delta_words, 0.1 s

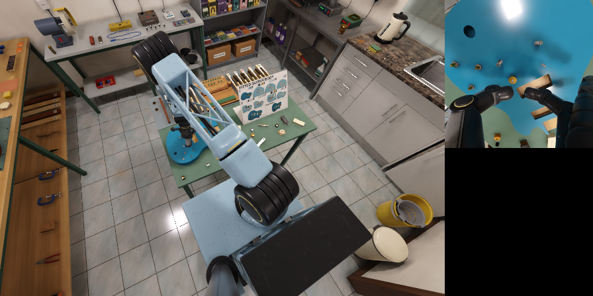R -218 1041 653, 2 100 5, 5 -5 100, 19, tips 0 -22 158, 30 122 159, 0 20 161, -30 124 157. Camera 1119, 0 87 49, 100 0 0

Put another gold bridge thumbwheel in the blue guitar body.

R right 27 up 14 away 30 cw 19 open 1t500500500i500503497m500501500r500500500
